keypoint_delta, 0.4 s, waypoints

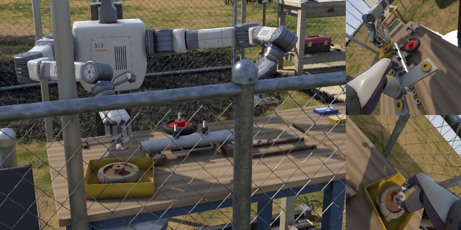R -163 532 1351, 0 100 0, 53 0 -85, 21, tips 15 27 124, 24 62 126, 7 63 125, -10 42 57, -22 42 52. L 266 484 1642, 1 100 -3, 96 0 29, 34, tips 15 -22 124, 24 -71 125, 6 -71 125, -11 -43 56, -22 -42 51. Base. Camera 651, -1 31 95, 100 2 0

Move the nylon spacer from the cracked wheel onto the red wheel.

R553468597508500487493499511t502511498i499493498m500496499r500501499l500500499 L500498501484499494512499503t503469490i498516495m499516493r501501500l500500500 B500500500
